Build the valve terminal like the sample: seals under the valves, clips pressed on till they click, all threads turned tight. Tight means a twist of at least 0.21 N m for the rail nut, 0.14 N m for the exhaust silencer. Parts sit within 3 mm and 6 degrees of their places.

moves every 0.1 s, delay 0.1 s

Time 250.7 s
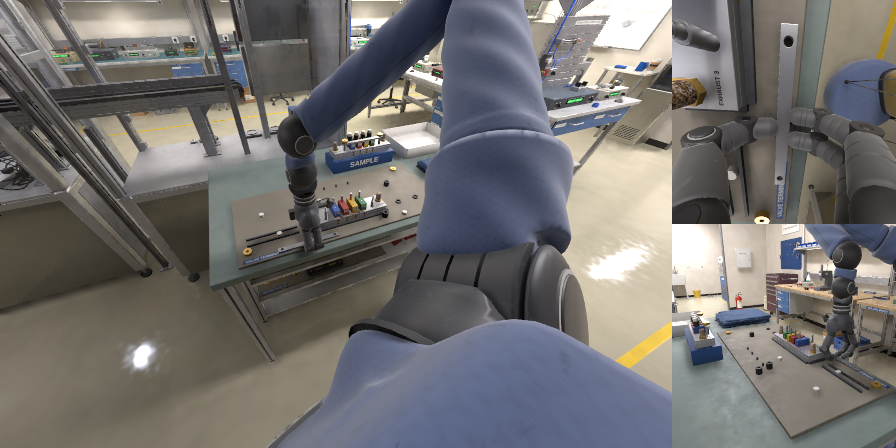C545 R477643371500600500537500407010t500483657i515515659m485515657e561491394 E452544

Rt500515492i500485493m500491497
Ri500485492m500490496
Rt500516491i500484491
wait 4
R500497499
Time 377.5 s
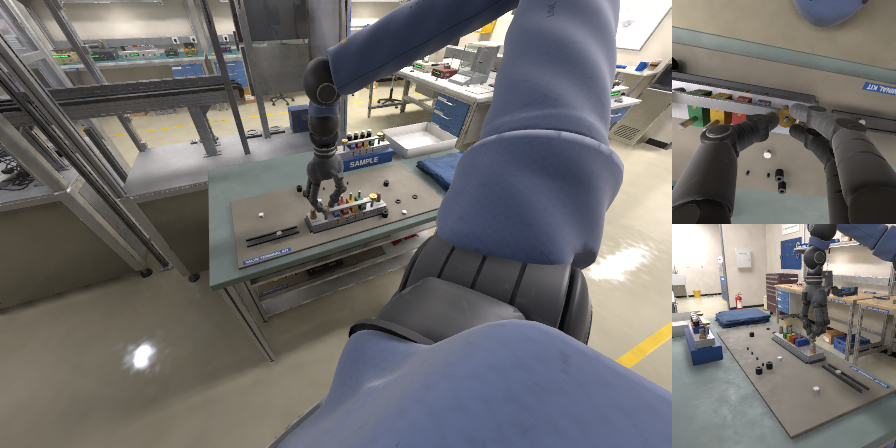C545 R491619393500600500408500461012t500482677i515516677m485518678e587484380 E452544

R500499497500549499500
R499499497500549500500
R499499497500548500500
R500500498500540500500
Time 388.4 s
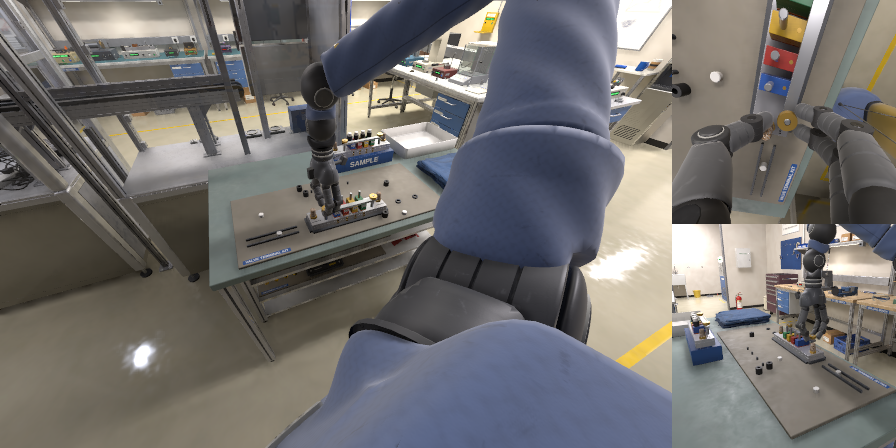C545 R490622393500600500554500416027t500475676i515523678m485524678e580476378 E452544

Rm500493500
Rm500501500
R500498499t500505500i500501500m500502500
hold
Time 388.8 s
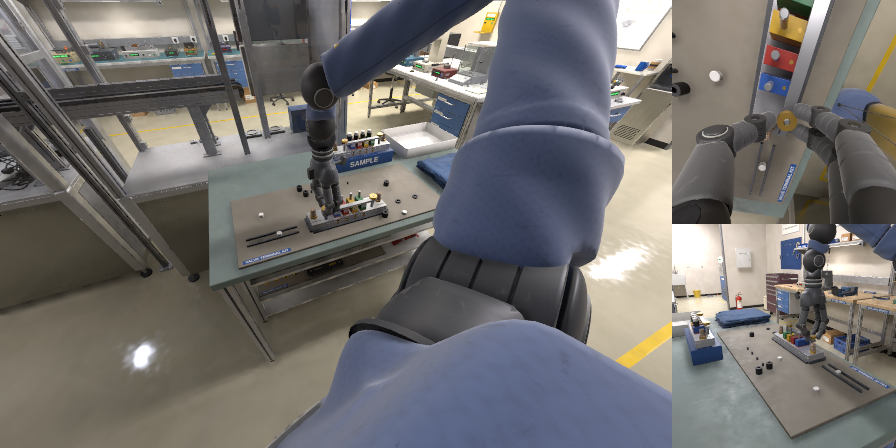C545 R490622393500600500555499417020t500479676i515521678m485523678e580476379 E452544

Rt500501500i500499500m500499500
Rt500509496i500490497m500489497
Rt500520490i500482493m500480493
Rt500528485i500477490m500475490
Ri500479492
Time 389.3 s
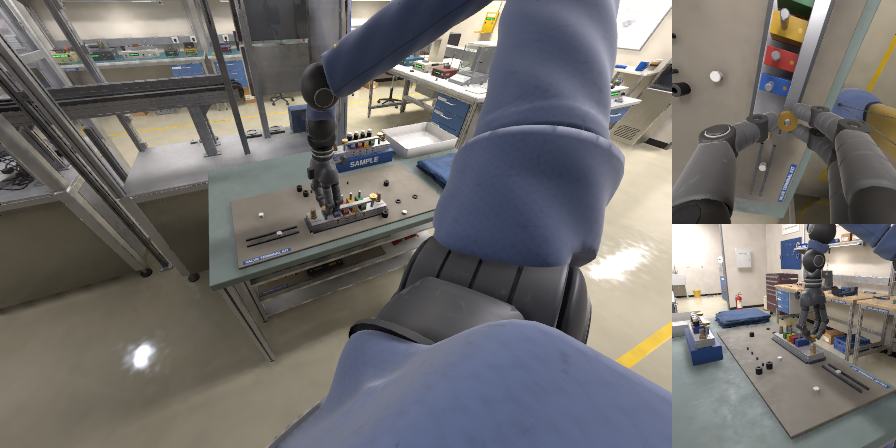C545 R490622393500600500555499417016t500482676i515519677m485522678e580476378 E452544

R500498498501502500500i500478491
R500497498501504500500
R501497498500509500500
R501497499500515501500
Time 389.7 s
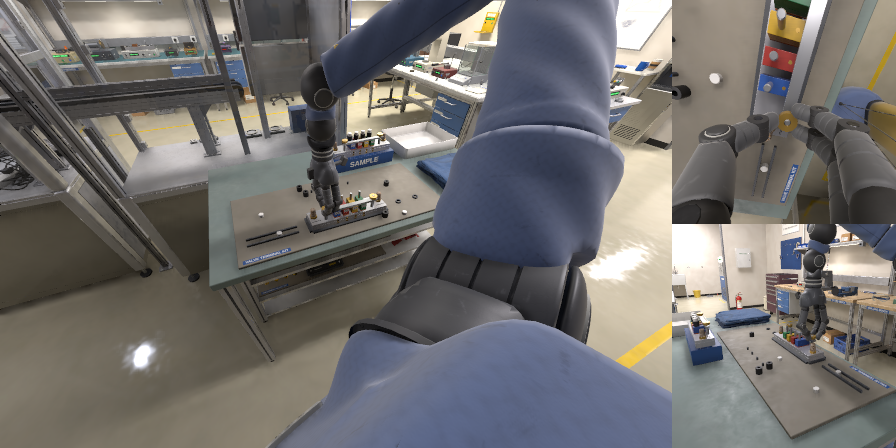C545 R490622393501600500552500415014t500483675i515518677m485521677e580476378 E452544

R501497499500520500500
R501497498501524500500
R500497498501526500500
R501497498500526500500
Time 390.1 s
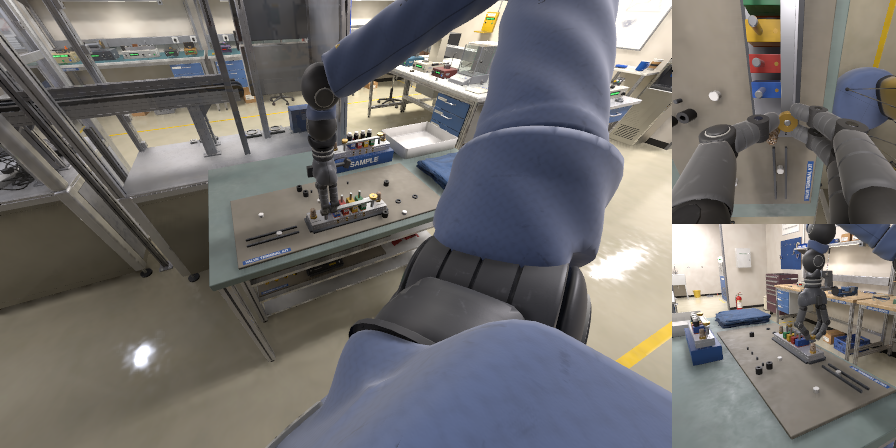C545 R490622393500600500527500404013t500483675i515517677m485520677e581478379 E452544

R501497498500525500500
R500497498500523500500
R500497498500519500500
R500497498500513500500i500481492
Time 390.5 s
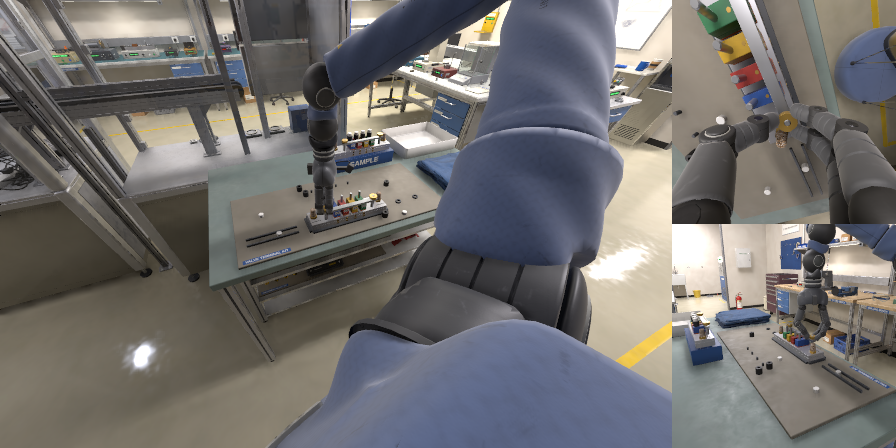C545 R491622393500600500491500400013t500483675i515517677m485520677e583480379 E452544

R499497498500507500500
R499497498501503500500
hold
hold
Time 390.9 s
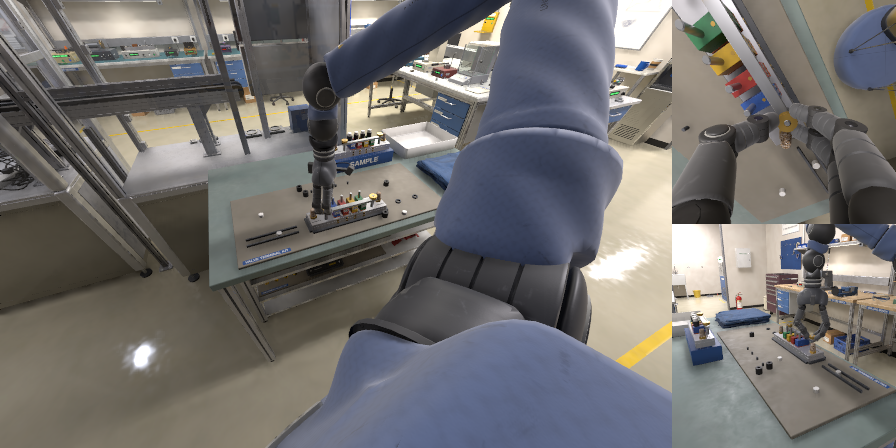C545 R491622393500600500479500402013t500483675i515516677m485521677e584481380 E452544

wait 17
Ri500483493m500477491
hold
hold
hold
hold
hold
Rt500514495i500491497m500488496
Rt500499500i500499500m500499500
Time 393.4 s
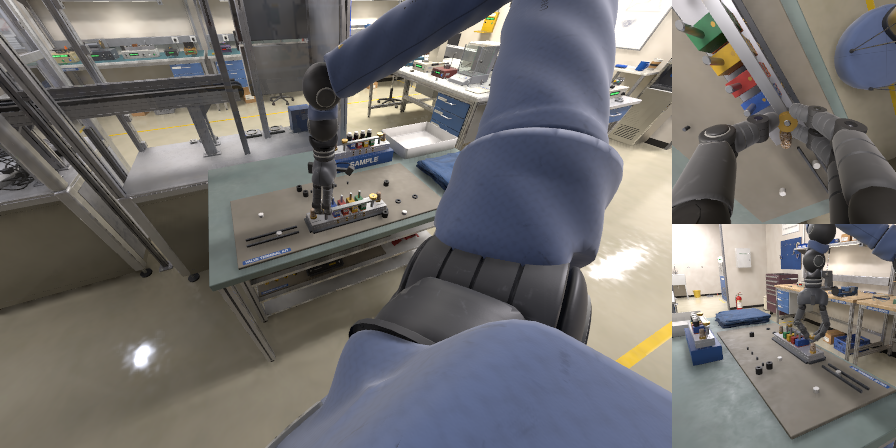C545 R491622393500600500478500402013t500483675i515516677m485521677e584481379 E452544

Rt500499500i500501500m500501500
R499498499t500498500i500503500m500503500
Rt500498499i500504499m500504499
Rt500495500i500506500m500505500
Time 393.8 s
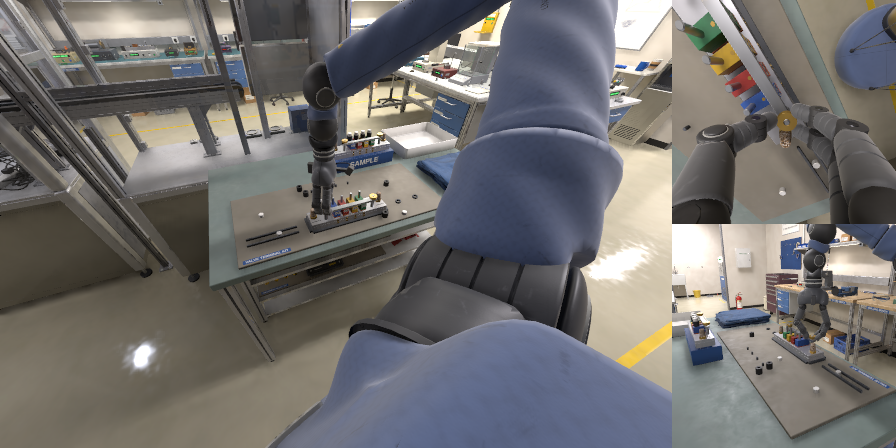C545 R491622393500600500478500402019t500480676i515519677m485523678e584480380 E452544

Rt500494500i500506500m500503500
Rt500495501i500505501m500500501
hold
Ri500501501
hold
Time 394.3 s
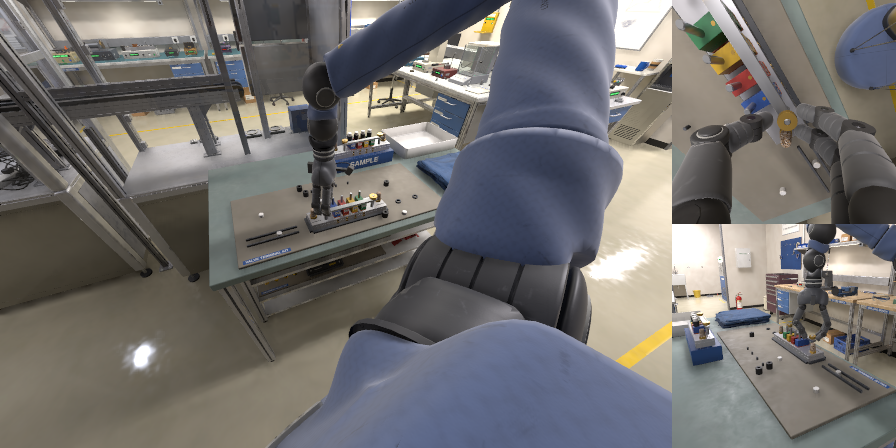C545 R491622393500600500478500402029t500474676i515526678m485525678e584480380 E452544

hold
R500493498t500501500i500498500m500498500
R501486499t500504499i500496499m500496499
R505476501500495500500t500501500i500498500m500498500
R511470503500489500500m500501500e516488484
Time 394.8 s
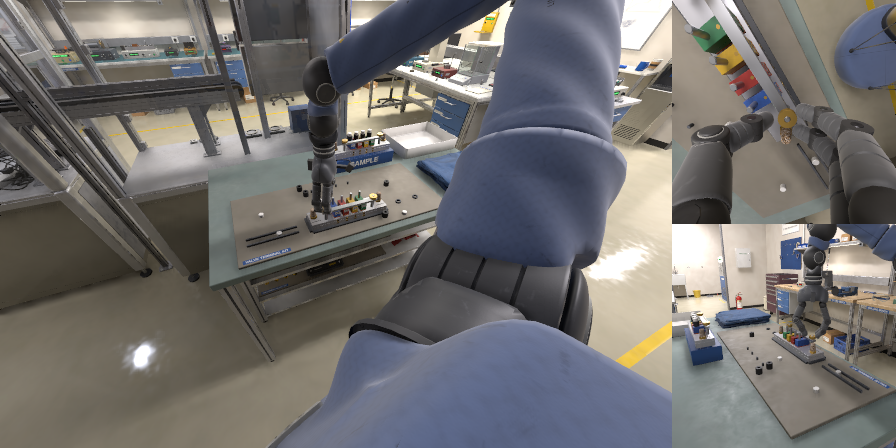C545 R491618393500600500479500402025t500476676i515524678m485523678e585479378 E452544

R523476508500478500500i500501500e521486479
R535486513500468499500m500501500e526492479
R541495515500463499500e530501482
R541500516500462500500e529504484
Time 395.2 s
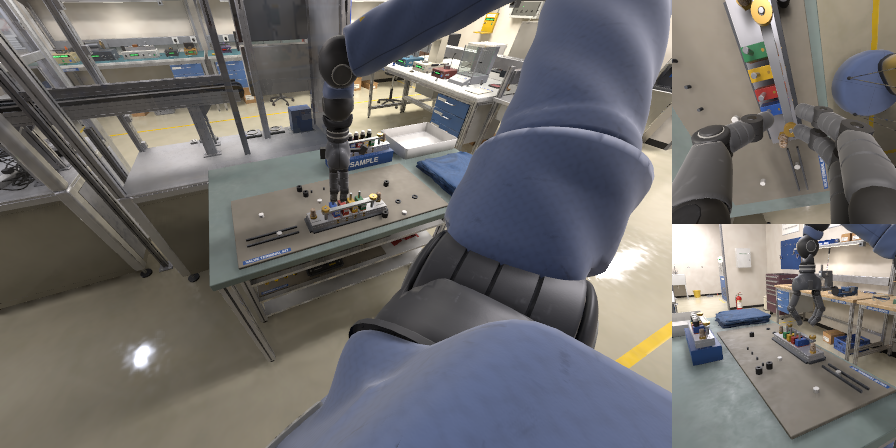C545 R502610398500600500515500401026t500475676i515524678m485524678e594475370 E452544

R541503516500462499500
R540503515501462499500
R540502514501462499500
R539502514501464499500
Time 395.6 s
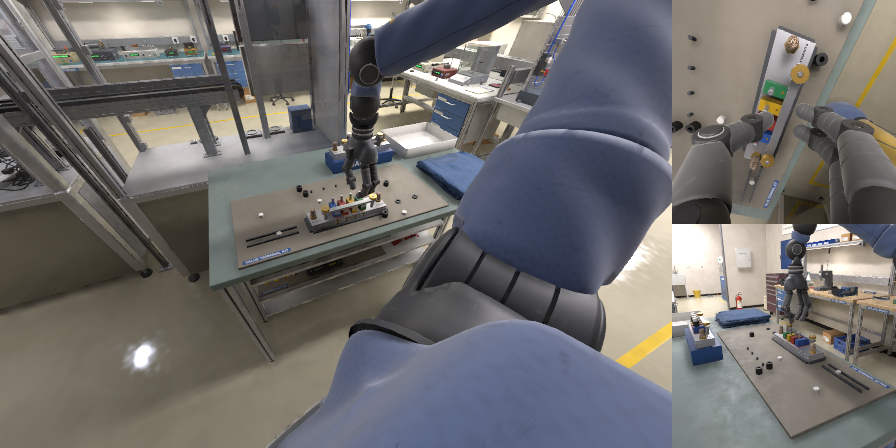C545 R517612404499600499560500420027t500475676i515524678m485524678e605475362 E452544

R533503512501469499500
R520506507500480499500
R509508502500491499500
R503505500
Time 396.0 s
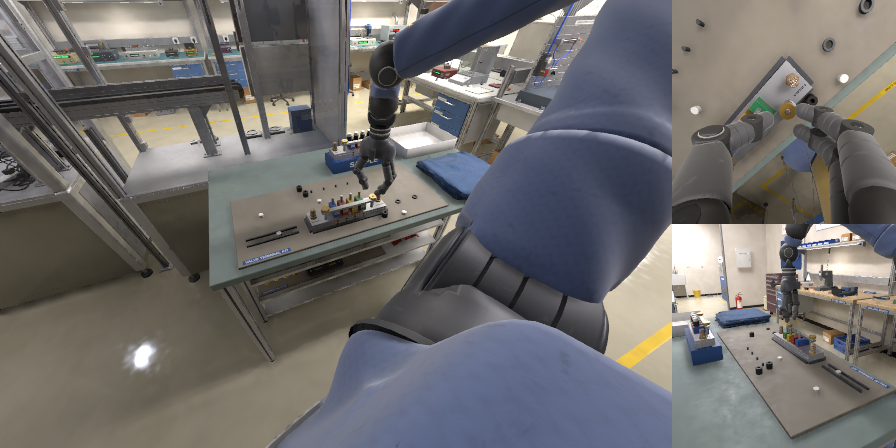C545 R530615410500600499589500454027t500475676i515524678m485524678e610474357 E452544

hold
R500498498501500500500
hold
hold
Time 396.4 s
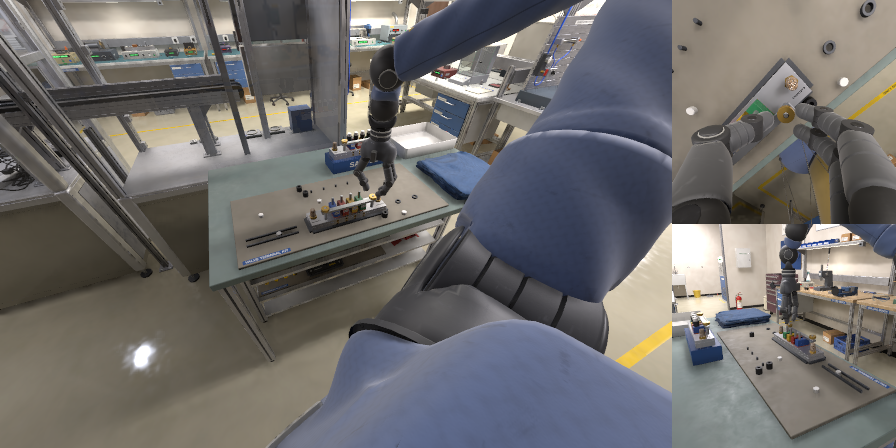C545 R531616410500600500589500455027t500475676i515524678m485524678e611475358 E452544

hold
R500498499
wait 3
R500502499
R500506499500499500500
